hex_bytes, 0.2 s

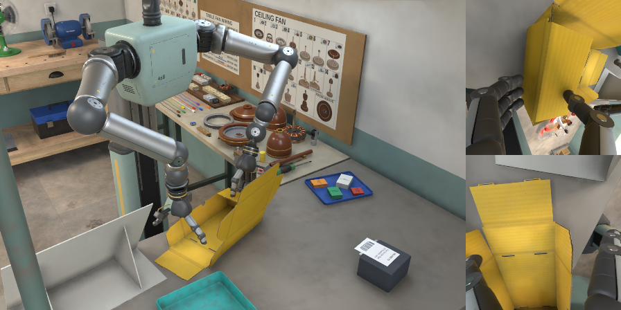R -178 970 1221, 0 100 0, -79 0 61, 126, tips 0 -101 125, 23 98 134, 0 100 130, -23 102 129. L 18 951 1427, -27 85 -44, -45 -52 -72, 66, tips 0 43 145, 23 -40 147, 0 -41 147, -23 -41 147. Base. Camera 1834, 0 48 87, 100 0 0

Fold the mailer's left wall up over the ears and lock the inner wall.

8007F07FF8008008000008008008008008008008008008008008008008008008008008008007A78008037F3800800800800800800800800800800800800
